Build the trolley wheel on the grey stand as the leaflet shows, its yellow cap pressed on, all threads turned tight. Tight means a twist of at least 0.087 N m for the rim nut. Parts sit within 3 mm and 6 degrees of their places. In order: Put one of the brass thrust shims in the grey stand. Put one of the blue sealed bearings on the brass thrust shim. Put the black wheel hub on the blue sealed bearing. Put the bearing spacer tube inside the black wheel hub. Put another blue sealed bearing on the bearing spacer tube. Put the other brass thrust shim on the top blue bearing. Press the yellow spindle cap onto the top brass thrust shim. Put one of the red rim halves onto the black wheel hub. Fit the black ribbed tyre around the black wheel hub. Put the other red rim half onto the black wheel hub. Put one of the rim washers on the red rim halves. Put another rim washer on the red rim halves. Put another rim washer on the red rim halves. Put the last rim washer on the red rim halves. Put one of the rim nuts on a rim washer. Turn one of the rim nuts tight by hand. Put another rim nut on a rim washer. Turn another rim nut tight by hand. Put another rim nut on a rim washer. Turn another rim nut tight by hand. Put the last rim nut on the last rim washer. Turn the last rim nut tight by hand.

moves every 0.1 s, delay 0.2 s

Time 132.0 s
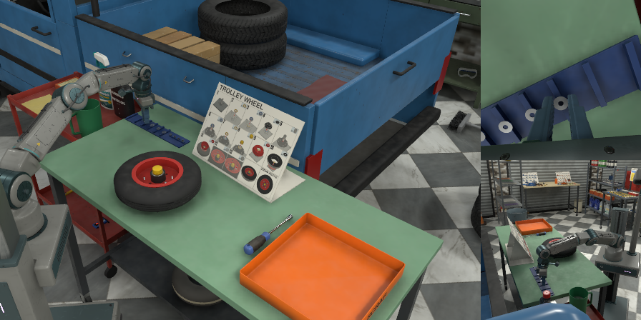C535 R403760696500600499454501589016e352694623

R509473437499502500500
R509480431499503500500
R510485429499503500500
R511487428499503500500e489461465
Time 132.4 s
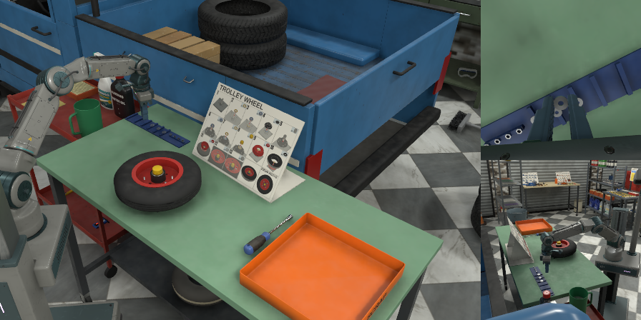C535 R407747675500600500457500590016e346670610

R511488428499503500500e491466465
R511488429499503500500e494470463
R511489429499503500500e497473462
R512488428e498476462
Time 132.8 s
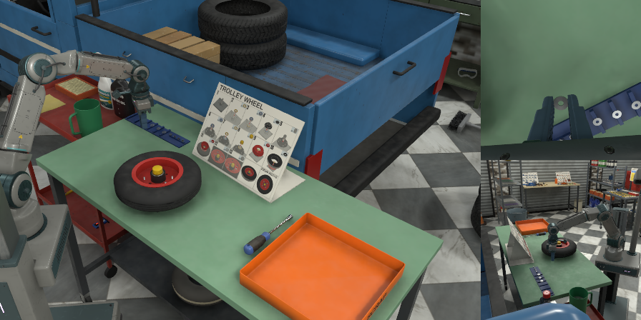C535 R411742646500600500461500592016e342655595

R511488429500502500500
R511489429500503500500
R511490429499503500500
R511495430499503500500
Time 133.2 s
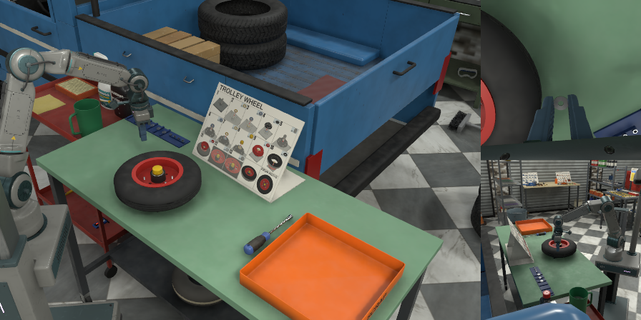C535 R415737617500600500464500593016e342646579

R510502434499503500500
R508512446
R506519461499501500500
R504519478
